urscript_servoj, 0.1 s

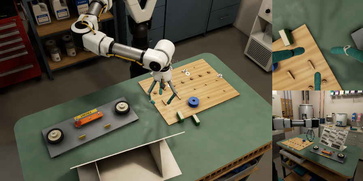R joints 90 43 -91 83 -92 87 9, 587 -189 110, 2 0 -100, -86 -51 -2, 66, tips 0 -39 199, 34 20 199, -34 20 199. Torso joints 397. Base. Camera 1289 -651 1066, -62 29 -73, 45 89 -2
servoj([1.5656, 0.7473, -1.5915, 1.4476, -1.5978, 1.5194, 0.1605])
rq_move(159)
set_thumb([0.000, -0.039, 0.199])
set_index([0.034, 0.020, 0.199])
set_middle([-0.034, 0.020, 0.199])
set_torso([0.397])
set_base([0.000, 0.000, 0.0000])

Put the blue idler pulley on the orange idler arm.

servoj([1.5617, 0.5763, -1.5842, 1.3602, -1.5955, 1.5330, 0.2438])
rq_move(158)
set_thumb([0.000, -0.040, 0.199])
set_middle([-0.035, 0.020, 0.199])
